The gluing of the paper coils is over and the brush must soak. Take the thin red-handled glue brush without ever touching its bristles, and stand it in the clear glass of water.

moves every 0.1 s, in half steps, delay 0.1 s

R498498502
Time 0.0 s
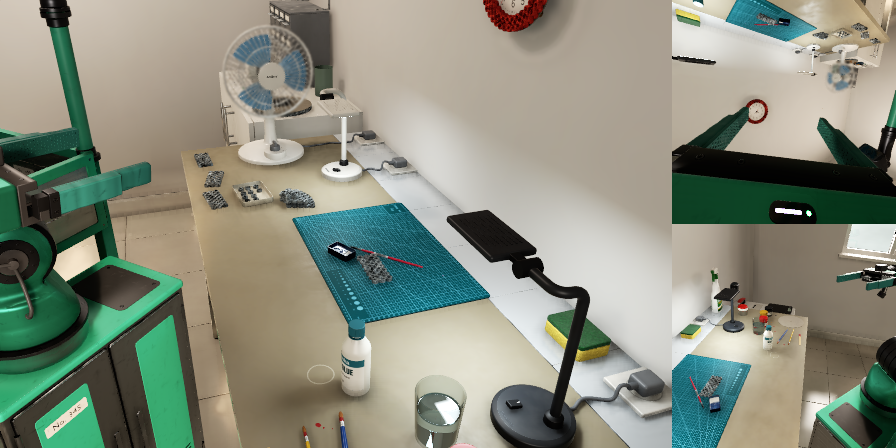C528 R431561415557509582419488557128e290560373

R504496500
R516496502498500498500
R540498504490504492500
R566498506478510484500
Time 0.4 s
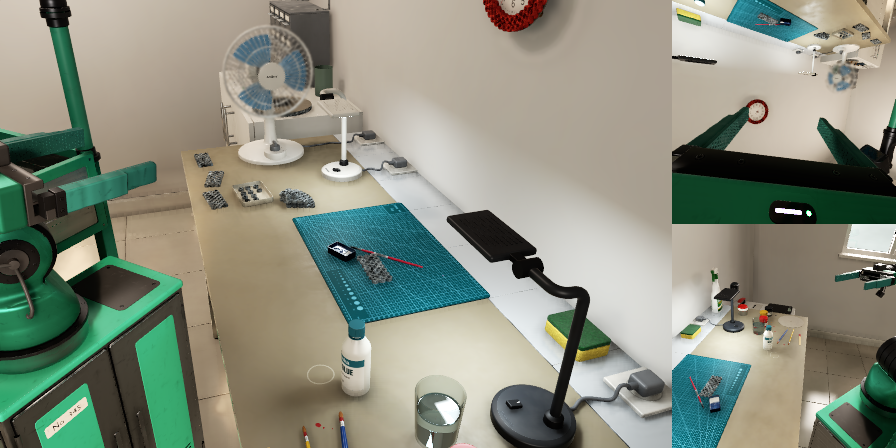C528 R437561415558510581420494559128e293557371

R586504512460514476500
R594512518446518470492
R596520526438518468500
R596526532434516470491
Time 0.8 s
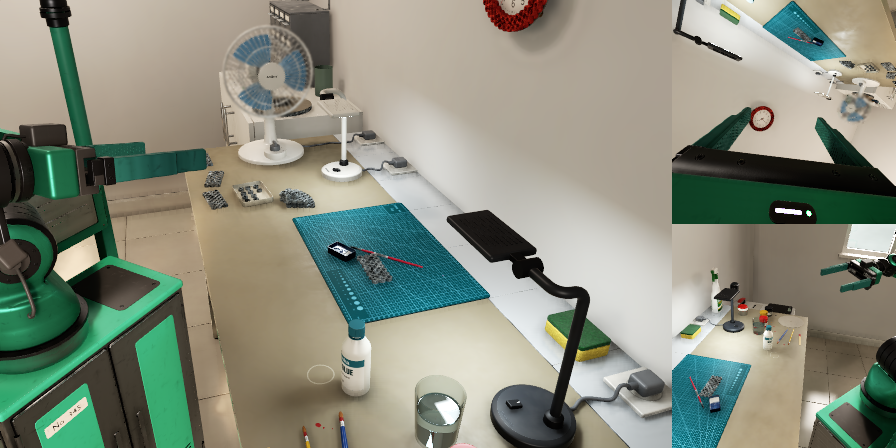C528 R457564419570526567429533562111e303536379

R596534540432512476500
R592538546432510480490
R592544554432506484500
R586546558434504488489
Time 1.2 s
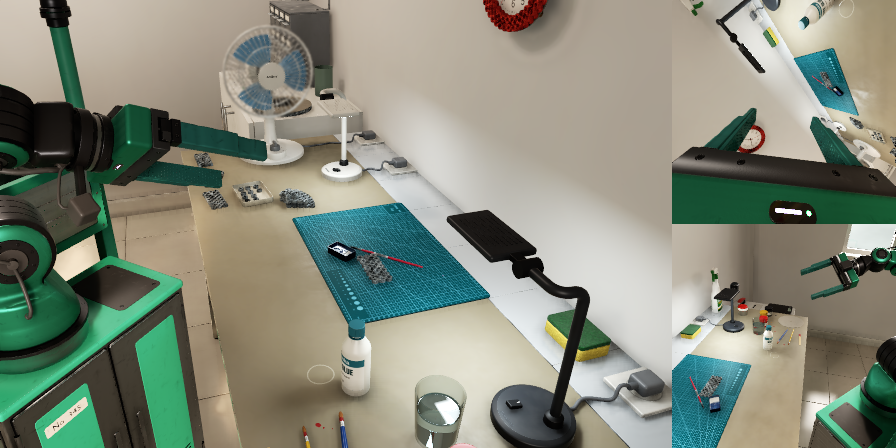C528 R476573428577544546438567541090e319514396

R582552562436500492500e632410577
R578552564440498496490e638422577
R576554568444496496500e646430581
R570554568448496496490e646440591
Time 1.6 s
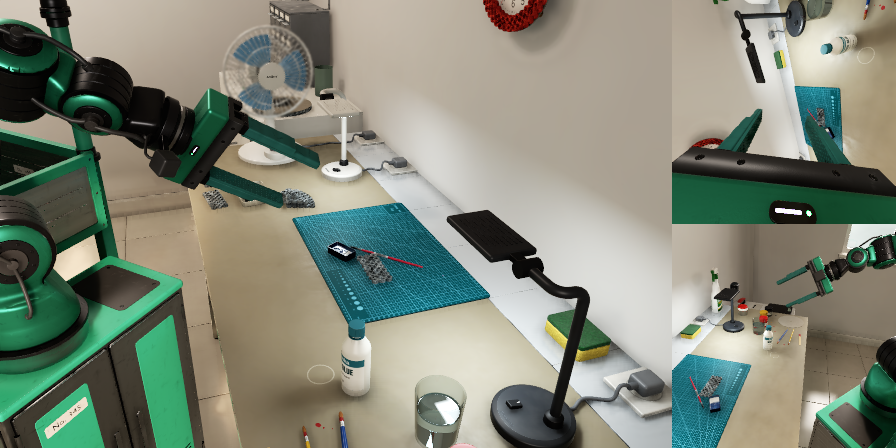C528 R493584441578557527440579509070e340500411

R570558572448494498500e652450601
R566558570452492500489
R564562574452490500500
R562564572454490502490
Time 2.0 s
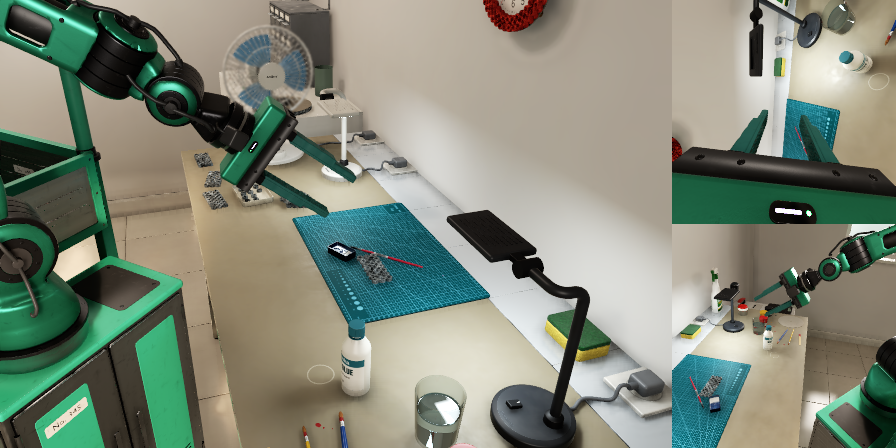C528 R507597455577563511440577477049e365492428

R558564572454490506500
R560568574454490512490
R552568572458488516500
R550570574460486524494
